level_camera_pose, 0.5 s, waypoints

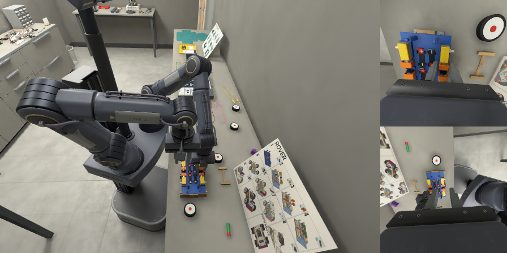R -6 532 355, 0 100 0, -100 0 -5, 30. L 90 791 480, 0 100 -1, 100 0 3, 30. Base. Camera 853, 3 71 70, 100 -4 0
R499633339500600500400500495030 L522698370500600499600500503030 B500500500

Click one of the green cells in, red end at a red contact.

R505639334500600500400500496030 L523689370500600499600500503030
